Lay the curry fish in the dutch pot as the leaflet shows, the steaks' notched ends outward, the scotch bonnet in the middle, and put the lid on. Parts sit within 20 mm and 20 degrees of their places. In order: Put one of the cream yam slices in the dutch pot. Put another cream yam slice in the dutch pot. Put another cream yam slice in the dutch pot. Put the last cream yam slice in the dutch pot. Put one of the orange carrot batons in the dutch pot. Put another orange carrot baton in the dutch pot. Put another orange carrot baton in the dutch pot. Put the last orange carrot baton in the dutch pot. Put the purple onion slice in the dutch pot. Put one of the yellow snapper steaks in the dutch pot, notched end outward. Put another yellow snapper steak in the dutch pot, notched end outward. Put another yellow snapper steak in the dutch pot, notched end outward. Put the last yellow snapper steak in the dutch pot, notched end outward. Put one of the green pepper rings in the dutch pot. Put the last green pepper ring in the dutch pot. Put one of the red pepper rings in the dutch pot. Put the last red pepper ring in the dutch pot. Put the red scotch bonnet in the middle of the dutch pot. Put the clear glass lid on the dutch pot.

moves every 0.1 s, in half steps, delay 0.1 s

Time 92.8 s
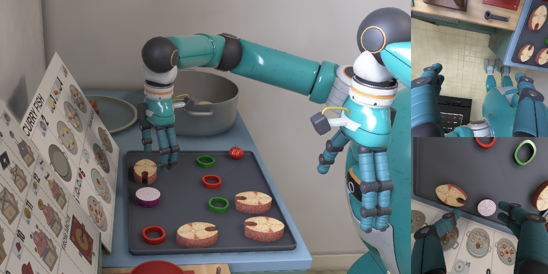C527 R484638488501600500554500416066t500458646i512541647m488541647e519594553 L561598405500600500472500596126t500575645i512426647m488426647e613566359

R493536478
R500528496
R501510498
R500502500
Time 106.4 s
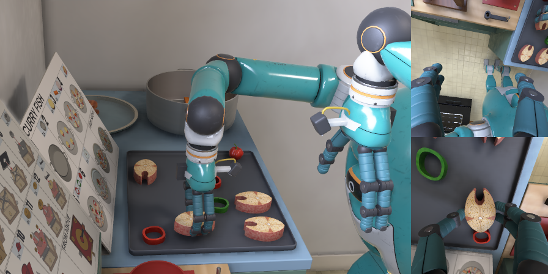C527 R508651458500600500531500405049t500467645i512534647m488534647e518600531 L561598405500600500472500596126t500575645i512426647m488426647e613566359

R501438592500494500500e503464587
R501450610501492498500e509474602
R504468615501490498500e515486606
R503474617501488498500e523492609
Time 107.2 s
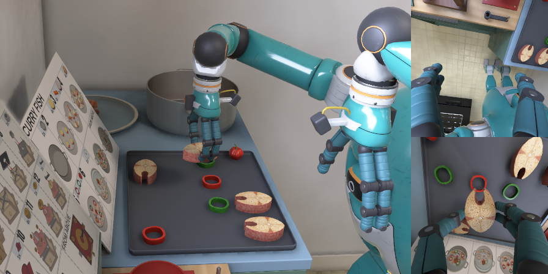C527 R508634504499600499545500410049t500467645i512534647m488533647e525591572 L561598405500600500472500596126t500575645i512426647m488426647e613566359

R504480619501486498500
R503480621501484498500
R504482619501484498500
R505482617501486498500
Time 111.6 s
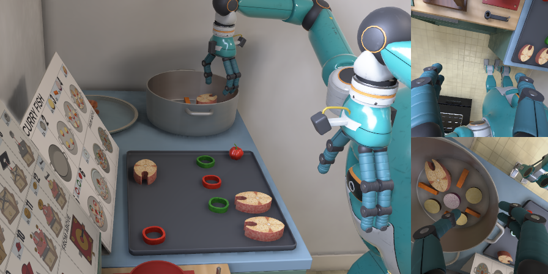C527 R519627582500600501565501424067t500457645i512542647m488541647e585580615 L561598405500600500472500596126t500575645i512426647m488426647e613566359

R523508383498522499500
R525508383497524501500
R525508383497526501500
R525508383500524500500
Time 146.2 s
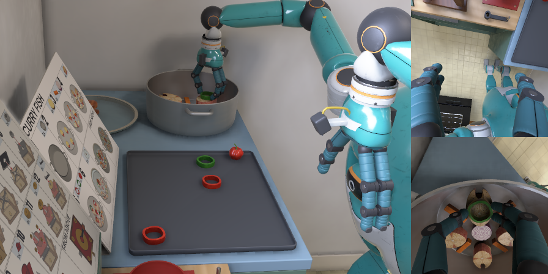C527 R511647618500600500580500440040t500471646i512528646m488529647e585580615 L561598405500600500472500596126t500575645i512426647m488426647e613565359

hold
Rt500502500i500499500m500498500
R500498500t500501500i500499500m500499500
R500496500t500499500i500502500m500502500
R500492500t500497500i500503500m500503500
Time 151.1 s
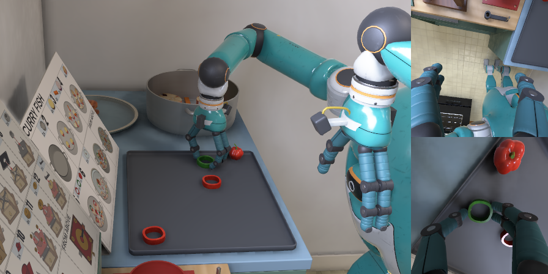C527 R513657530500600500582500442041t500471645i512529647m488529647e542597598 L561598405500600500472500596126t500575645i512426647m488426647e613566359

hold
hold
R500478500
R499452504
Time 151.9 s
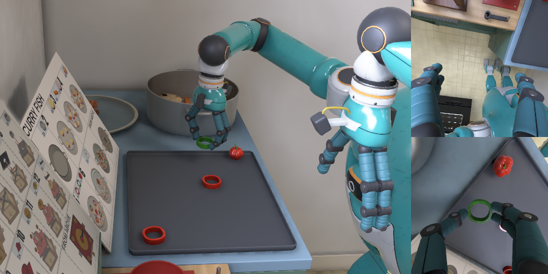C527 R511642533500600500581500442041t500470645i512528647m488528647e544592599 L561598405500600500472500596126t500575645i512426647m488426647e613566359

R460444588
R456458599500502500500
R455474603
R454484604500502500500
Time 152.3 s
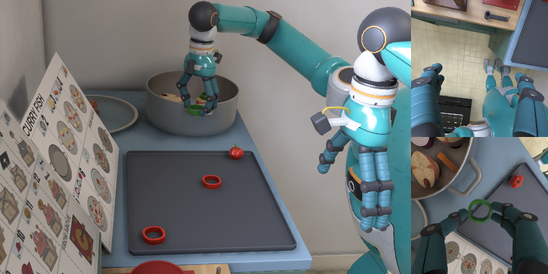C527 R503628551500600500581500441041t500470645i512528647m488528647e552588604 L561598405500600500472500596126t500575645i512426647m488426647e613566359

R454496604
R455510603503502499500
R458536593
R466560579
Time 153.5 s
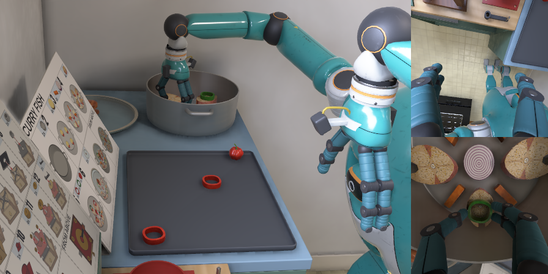C527 R487647585500600500580500440041t500470645i512528647m488528647e558590608 L561598405500600500472500596126t500575645i512426647m488426647e613566359

hold
Rt500502500i500499500m500499500
R500498500t500501500i500500501m500500501
Rt500498500i500502500m500502500
R500494500t500497500i500503500m500503500
R501478498t500496500i500504500m500504500
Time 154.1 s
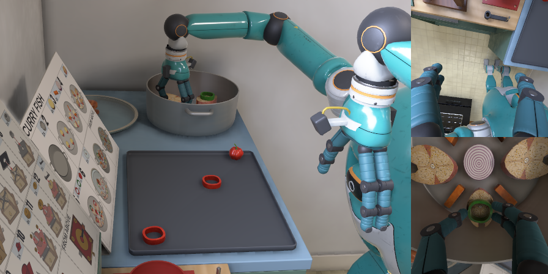C527 R487647585500600500580500440043t500470645i512529647m488529647e558590608 L561598405500600500472500596126t500575645i512426647m488426647e613566359

R500456496t500494500i500507500m500507500
R499428480
R497410458
R498426426502498501500t500498500
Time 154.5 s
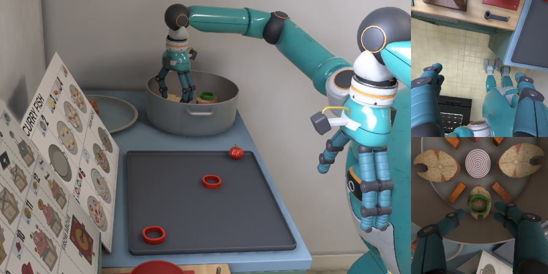C527 R487637583499600499580500440054t500464645i512535647m488535647e557589608 L561598405500600500472500596126t500575645i512426647m488426647e613566359

R499452401502496501500
R498476388
R497492383501496498500e442510455
R498500382
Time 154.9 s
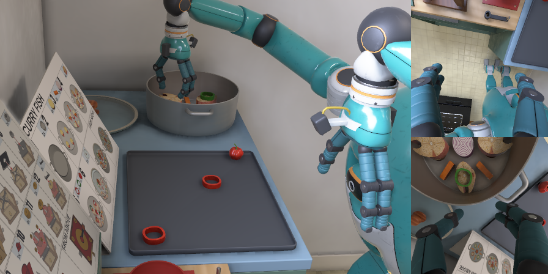C527 R487625564499600500581501442057t500462645i512537647m488537647e547591601 L561598405500600500472500596126t500575645i512426647m488426647e613566359

R498502382500496500500
R499504380499496502500e448498440
R498504382499494502500e456478436
R498502382e456482430
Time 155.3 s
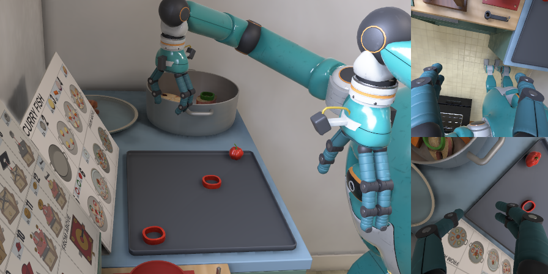C527 R487626538500600501583501444058t500462645i512537647m488537647e535593589 L561598405500600500472500596126t500575645i512426647m488426647e613566359

R500504382498496499500e456488424
R499504384498496499500e459486416
R497502383500494500500e463492411
R498504382e469494407
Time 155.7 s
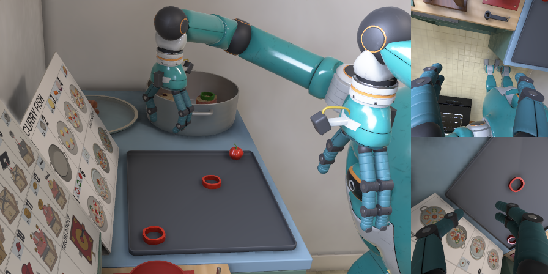C527 R487626512500600500585500447058t500462645i512537647m488537647e526589572 L561598405500600500472500596126t500575645i512426647m488426647e613565359

R500504382499496502500e473496402
R499504384499496502500
R500506382499496502500
R500514382499496502500
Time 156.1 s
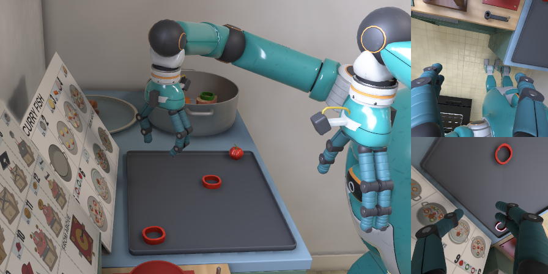C527 R487627487500600501587500450058t500462645i512537647m488537647e520588550 L561598405500600500472500596126t500575645i512426647m488426647e613566359

R499520384499496502500
R499534390e509508397
R500548399499498502500
R500554427499496502500
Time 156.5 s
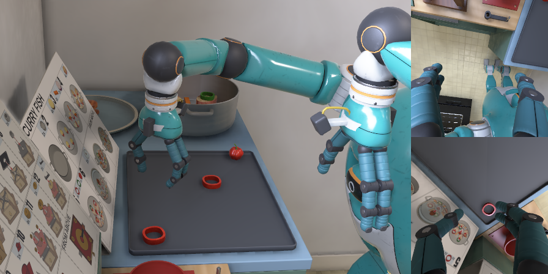C527 R487632461500600501588500452058t500462645i512537647m488537647e520590526 L561598405500600500472500596126t500575645i512426647m488426647e613566359

R499556457
R498546482
R500530496
R500514500
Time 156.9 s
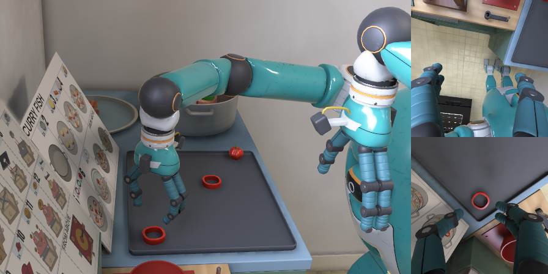C527 R487643450500600501588501453058t500462645i512537647m488537647e522596515 L561598405500600500472500596126t500575645i512426647m488426647e613566359

R500504500
hold
hold
R502520501498500499500
R504538501
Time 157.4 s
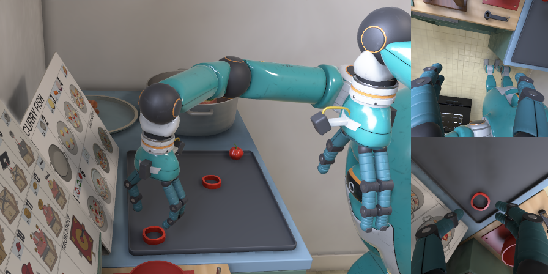C527 R487645450500600500588501453058t500462645i512537647m488537647e521597515 L561598405500600500472500596126t500575645i512426647m488426647e613566359

R501546503
R502540501
R503532499
R501522498
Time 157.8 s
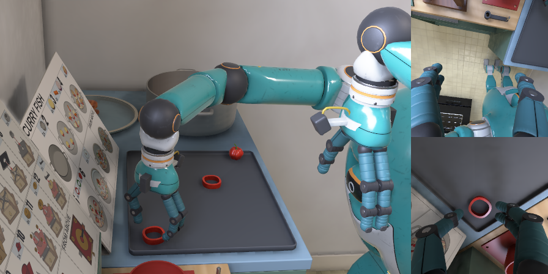C527 R487654450500600500588500453058t500462645i512537647m488537647e520602517 L561598405500600500472500596126t500575645i512426647m488426647e613566359

R500512500
hold
hold
Rt500504500i500496500m500496500
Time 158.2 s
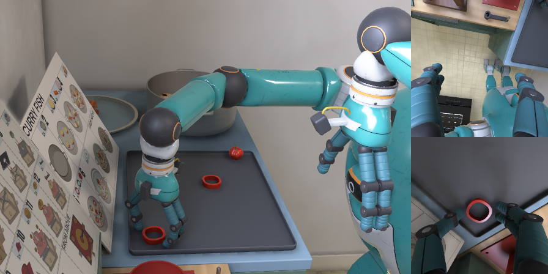C527 R488657450500600500588500453058t500462645i512537647m488537647e520603517 L561598405500600500472500596126t500575645i512426647m488426647e613566359

Rt500512500i500488500m500488500
Rt500512500i500488500m500488500
Rt500503499i500497499m500497499
Rt500503499i500498499m500498499
Rt500505499i500497499m500496499
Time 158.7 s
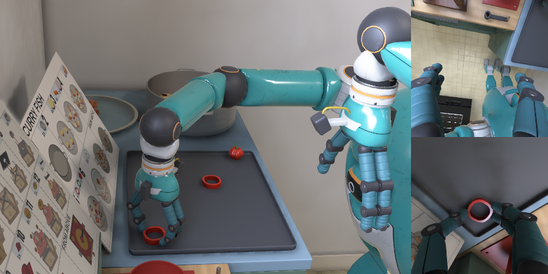C527 R488657450500600500588500453041t500470646i512528647m488529647e520603517 L561598405500600500472500596126t500575645i512426647m488426647e613566359

hold
hold
hold
R499478502e502482501
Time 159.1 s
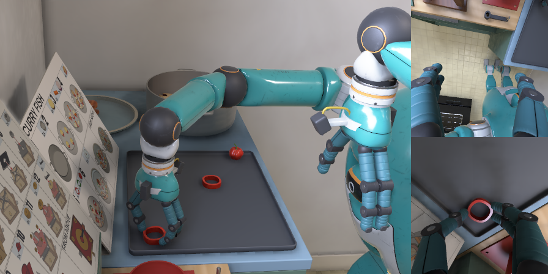C527 R488657450500600500588500453040t500471645i512528646m488528647e520603517 L561598405500600500472500596126t500575645i512426647m488426647e613566359

R500454511e500470506
R508438541500504500500e492466544
R518438577501510498500e488470589
R520444604498522499500e487470613
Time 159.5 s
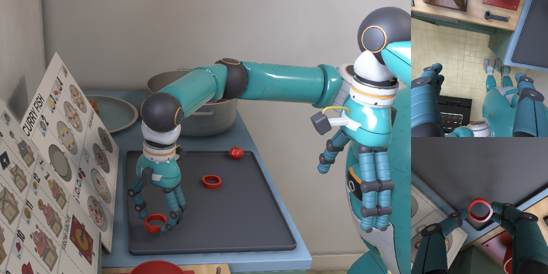C527 R488648454500600500588500452040t500471646i512528646m488528647e519598521 L561598405500600500472500596126t500575645i512426647m488426647e613566359

R522460611500532500500
R525472614501538498500
R524476616501542498500
R526480619501548498500
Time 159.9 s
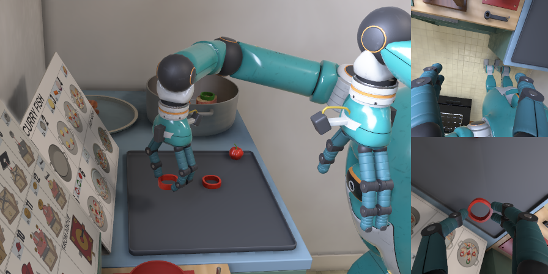C527 R493639477499600499576500435040t500471646i512528646m488528647e518593546 L561598405500600500472500596126t500575645i512426647m488426647e613566359

R525482621501552498500e535486612
R526482619501554498500e542482608
R526482617501556498500e551482603
R526480617501556498500e559486599
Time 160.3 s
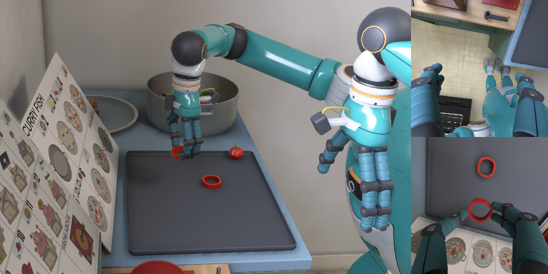C527 R498634503500600499546500411040t500471646i512528646m488528647e525591571 L561598405500600500472500596126t500575645i512426647m488426647e613566359

R526480619501556498500e567484594
R524480618503556499500
R524482618503554499500
R524482616501550498500
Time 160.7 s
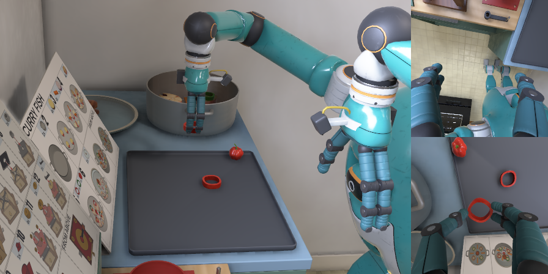C527 R503630529500600500505500400040t500471646i512528646m488528647e539587592 L561598405500600500472500596126t500575645i512426647m488426647e613566359

R525482614500548500500
R524486616500546500500
R526488619501540498500
R526496619503534499500
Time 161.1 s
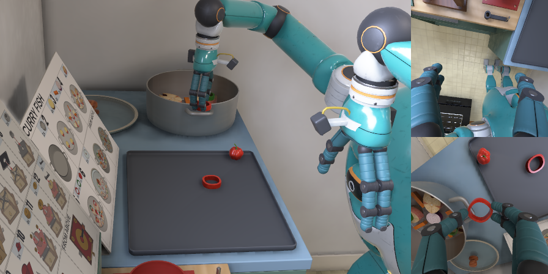C527 R509627554500600499469499405040t500471646i512528646m488528647e559585607 L561598405500600500472500596126t500575645i512426647m488426647e613566359

R525510614503526499500
R525534610500514500500e583496525
R521554596500504500500
R514564565
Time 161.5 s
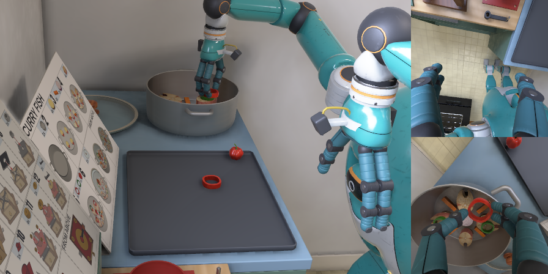C527 R514629579501600500451500413040t500471646i512528646m488528647e578583615 L561598405500600500472500596126t500575645i512426647m488426647e613566359

R508566531
R503556510
R501540503
R500526500
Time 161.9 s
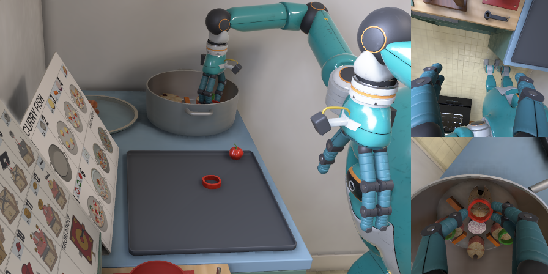C527 R515643589501600500451500413040t500471646i512528646m488528647e584582616 L561598405500600500472500596126t500575645i512426647m488426647e613566359

R500516500
hold
hold
hold
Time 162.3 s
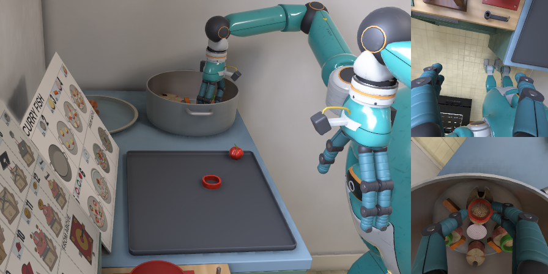C527 R515647589500600500451500413040t500471646i512528646m488528647e584582616 L561598405500600500472500596126t500575645i512426647m488426647e613566359

Rt500502500i500499500m500498500
R500498500t500499500i500499500m500499500
R500496500t500499500i500502500m500502500
R500492500t500497500i500503500m500503500
R500478500t500496500i500505500m500504500
R500456496t500493500i500507500m500507500
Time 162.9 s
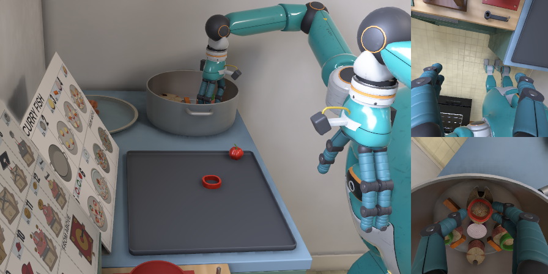C527 R516645589501600500451500413045t500468646i512530647m488530647e584582616 L561598405500600500472500596126t500575645i512426647m488426647e613566359

R500426483500502500500
R499406463500504500500
R498416431500506500500
R499442406500508500500
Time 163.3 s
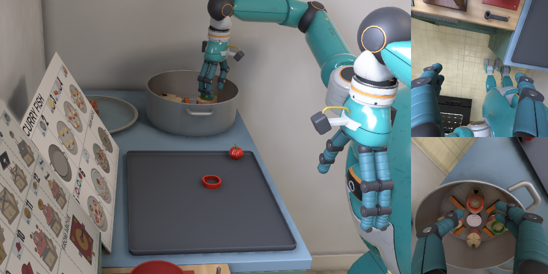C527 R516629583500600500449500414057t500462646i512536647m488536647e583582615 L561598405500600500472500596126t500575645i512426647m488426647e613566359

R501470389500510500500
R502492381500510500500
R501508379500510500500
R500518382500510500500
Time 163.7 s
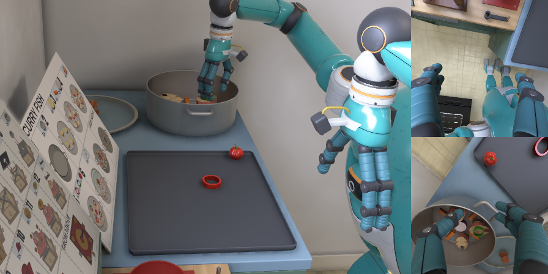C527 R516623559500600500443500418057t500462646i512536647m488537647e569583611 L561598405500600500472500596126t500575645i512426647m488426647e613566359

R502524383500510500500e413508452
R502526381499510502500e416504445
R502528383499510502500
R503534386498510499500
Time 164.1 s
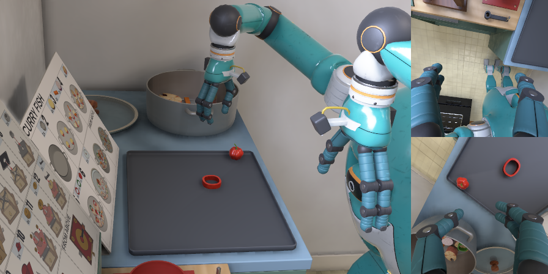C527 R517628533500600501437500422057t500462646i512536647m488537647e549585601 L561598405500600500472500596126t500575645i512426647m488426647e613566359

R502542387498508499500
R502550394499508502500
R502552422
R501548451
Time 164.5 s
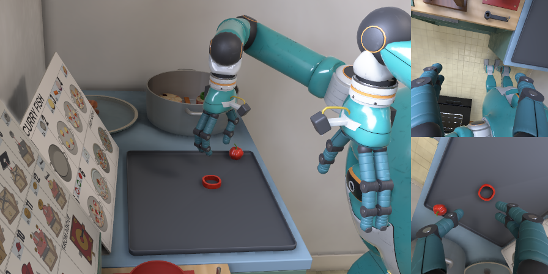C527 R518638509500600501433501426057t500462646i512536647m488537647e532589583 L561598405500600500472500596126t500575645i512426647m488426647e613566359

R501536479
R500524494
hold
R500502500
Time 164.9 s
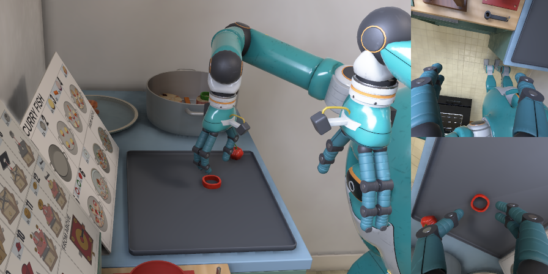C527 R518645505500600501432501426057t500462646i512536647m488537647e528593578 L561598405500600500472500596126t500575645i512426647m488426647e613566359

hold
hold
R497520501e501500503
R497538501498502499500
R497546501
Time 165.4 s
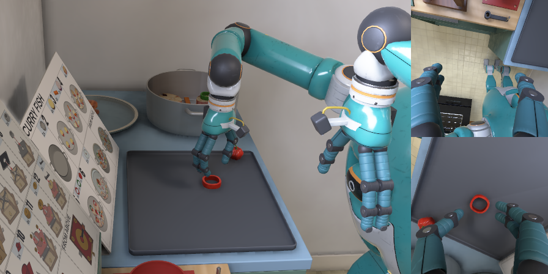C527 R518648505500600500432500427057t500462646i512536647m488537647e528593578 L561598405500600500472500596126t500575645i512426647m488426647e613566359

R500542500
R500534500
R500522500
R500510500
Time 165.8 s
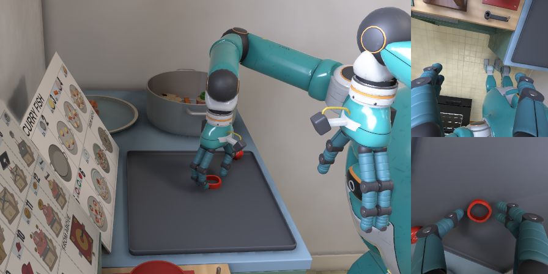C527 R518656505500600500432500427057t500462646i512536647m488537647e528596579 L561598405500600500472500596126t500575645i512426647m488426647e613565359

hold
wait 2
Rt500509500i500492500m500491500
Rt500512500i500488500m500488500
Rt500505500i500496500m500496500
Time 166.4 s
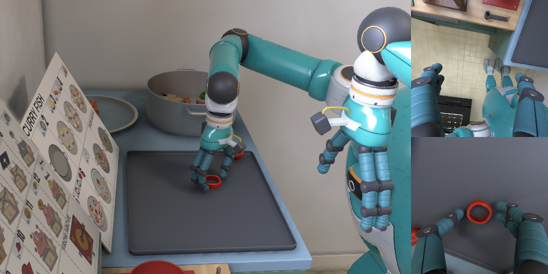C527 R518657505500600500432500427054t500464646i512535647m488535647e527597579 L561598405500600500472500596126t500575645i512426647m488426647e614565359

Rt500504499i500496499m500496499
hold
Rt500504499i500497500m500495499
hold
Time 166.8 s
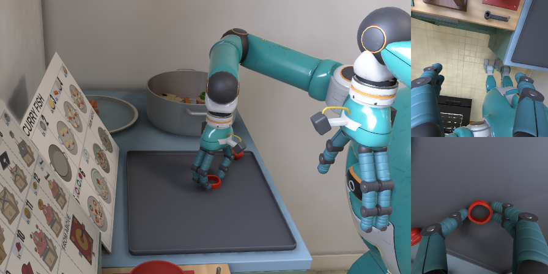C527 R518657505500600500432500427041t500470645i512528646m488530647e527597579 L561598405500600500472500596126t500575645i512426647m488426647e614565359

hold
R500478500
R499450504
R493418519
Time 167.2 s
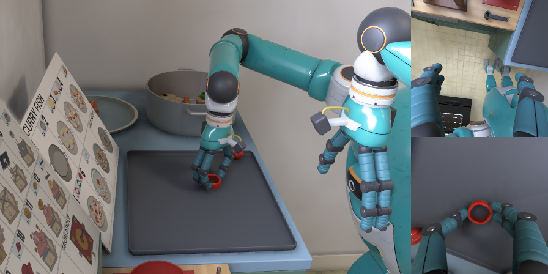C527 R518655505500600499432500427040t500471645i512527647m488529647e528596579 L561598405500600500472500596126t500575645i512426647m488426647e613565359

R488400538
R480408565
R473428588
R469450604
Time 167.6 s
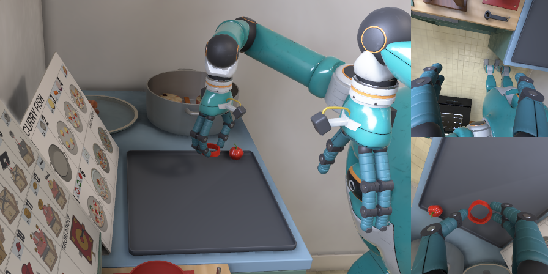C527 R515636513500600499432499427040t500471645i512527647m488529647e533589585 L561598405500600500472500596126t500575645i512426647m488426647e614565359

R468468612503502499500
R466484618
R464492617
R464498617
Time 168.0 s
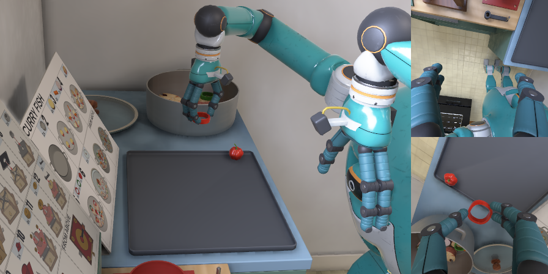C527 R507628537500600500431500427040t500471645i512527647m488529647e546587599 L561598405500600500472500596126t500575645i512426647m488426647e614565359

R464500617
R465500619501500498500
R466500618
R464502617
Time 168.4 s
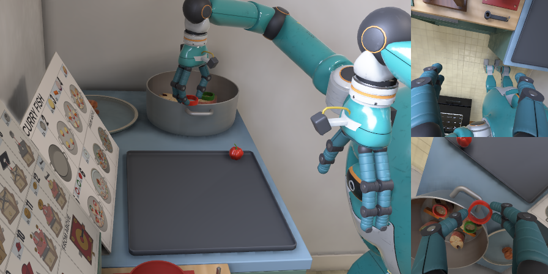C527 R499627563500600500431500428040t500471645i512527647m488529647e557586607 L561598405500600500472500596126t500575645i512426647m488426647e614565359

R464504617502502501500
R466508618
R467514616
R466528613
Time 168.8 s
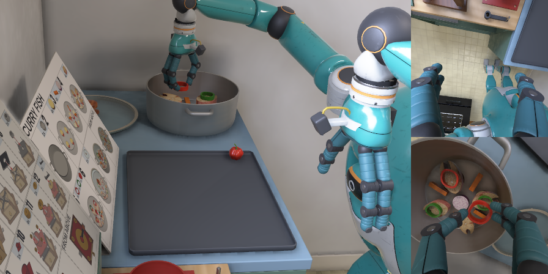C527 R491628588500600500430500428040t500471645i512527647m488529647e561586609 L561598405500600500472500596126t500575645i512426647m488426647e614565359

R467542603
R476554574
R486558542
R494552517
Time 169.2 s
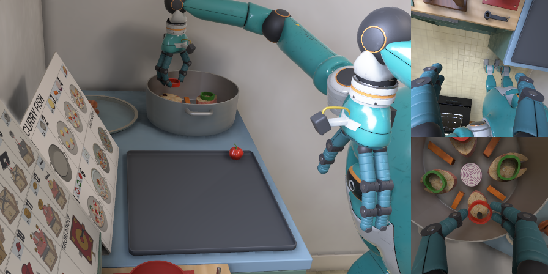C527 R484637610500600500430500428040t500471645i512527647m488529647e558588608 L561598405500600500472500596126t500575645i512426647m488426647e614565359

R499540504
R499526497
R498516499
hold
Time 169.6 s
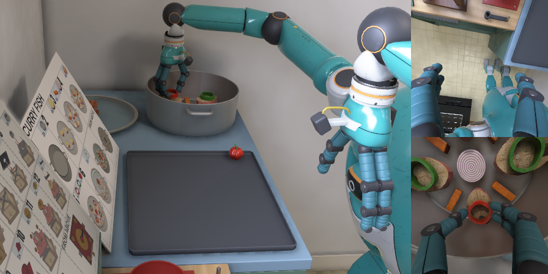C527 R484646612500600500430500428040t500471645i512527647m488529647e558590608 L561598405500600500472500596126t500575645i512426647m488426647e614565359

R500502500
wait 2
R500498500t500502500m500498500
Rt500501500i500499500m500499500
R500496500t500498500i500502500m500502500
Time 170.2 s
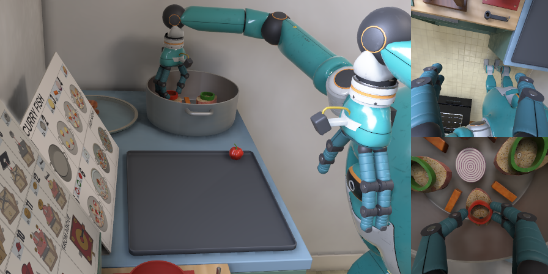C527 R483646612500600500430500428041t500470646i512527647m488529647e558590609 L561598405500600500472500596126t500575645i512426647m488426647e613565359

R500492500t500497500i500503500m500503500
R500478500t500496500i500505500m500504500
R502458494t500495500i500507500m500505500
R517438472500504500500i500506500
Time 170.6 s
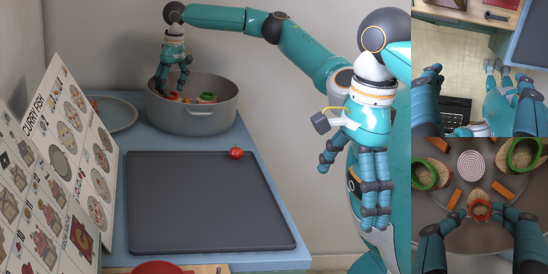C527 R484643612500600500430500428047t500467646i512530647m488533647e558590608 L561598405500600500472500596126t500575645i512426647m488426647e613565359

R535430447500508500500t500497500
R551442423500510500500
R558462409500512500500
R563478402498514499500
